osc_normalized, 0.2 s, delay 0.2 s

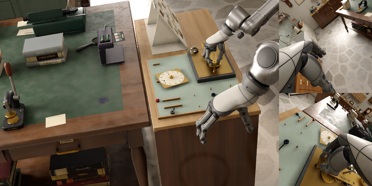R 478 -576 97, 0 0 -100, 100 -9 0, 15, tips 16 35 134, 26 66 136, 6 65 135, -11 43 65. L 633 236 435, 0 0 -100, -100 0 0, 104, tips 9 10 133, 25 -112 135, 6 -113 135, -11 -113 131. Base. Camera 830 1005 1172, 1 -80 -60, -99 9 -13

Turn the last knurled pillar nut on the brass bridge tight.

[0.000, 0.000, 0.000, -0.008, -0.008, -0.253, 1.00, -0.002, 0.008, -0.007, -0.003, -0.007, 0.000, 0.001, -0.007, -0.004, 0.000, 0.003, -0.006, 0.000, 0.000, 0.000, 0.000, 0.000, 0.000, -1.00, 0.000, 0.000, 0.000, 0.000, 0.000, 0.000, 0.000, 0.000, 0.000, 0.000, 0.000, 0.000, 0.000, 0.000, 0.000]
